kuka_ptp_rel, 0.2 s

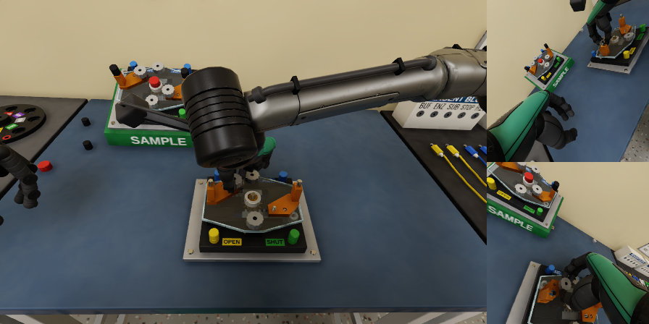R joints 117 39 -98 130 66 -103 119, 441 -98 79, 3 -1 -100, 85 -52 3, 19, tips 15 30 124, 24 65 125, 7 65 125, -10 42 56, -22 41 51. L joints 41 67 -11 133 82 -82 10, 428 205 109, 0 0 -100, -77 64 0, 21, tips 15 -28 125, 24 -65 126, 6 -64 126, -10 -40 66, -22 -39 60. Torso joints 180. Base. Head -16 32. Camera 176 -24 379, 69 -23 -69, -26 -96 6

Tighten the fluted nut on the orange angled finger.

R: PTP_REL {A1 0.01, A2 0.09, A3 0.00, A4 0.08, A5 -0.01, A6 0.01, A7 0.00}
R: GRIP(4.2)
L: PTP_REL {A1 0.11, A2 -0.04, A3 -0.07, A4 0.05, A5 -0.04, A6 -0.06, A7 0.08}
L: GRIP(21.4)
